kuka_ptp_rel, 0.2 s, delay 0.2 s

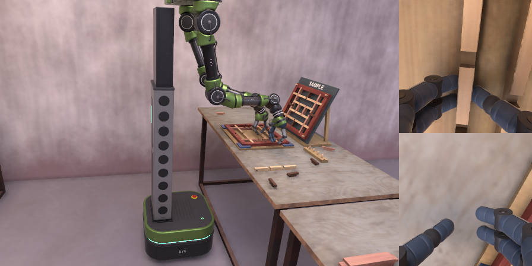R joints 2 5 85 -36 -72 -114, 528 -298 74, 0 0 -100, -46 89 0, 23, tips 0 -21 145, 12 19 147, -12 19 147. L joints -29 17 61 -24 -47 -140, 552 -10 21, -5 0 -100, 100 -1 -5, 8, tips 0 12 144, 12 -13 145, -12 -13 146. Torso joints 774. Base. Camera -296 -1723 677, 23 91 -34, 97 -22 5

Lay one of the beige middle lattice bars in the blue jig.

R: PTP_REL {A1 0.02, A2 -0.08, A3 0.11, A4 0.02, A5 0.01, A6 -0.02}
R: GRIP(23.2)
L: PTP_REL {A1 -0.20, A2 0.22, A3 -0.30, A4 -0.11, A5 -0.15, A6 0.25}
L: GRIP(0.0)
